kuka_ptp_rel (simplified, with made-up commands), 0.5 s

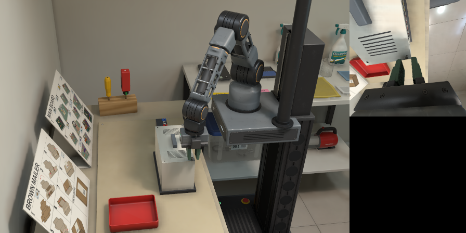R joints -50 31 108 0 41 -40, 344 339 990, 0 0 -100, -100 0 0, 20. Torso joints 592. Base. Camera 595 1575 1920, -12 -84 -52, -99 13 2

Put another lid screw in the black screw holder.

PTP_REL {A1 -0.04, A2 1.28, A3 -0.46, A4 0.01, A5 -0.81, A6 0.03}
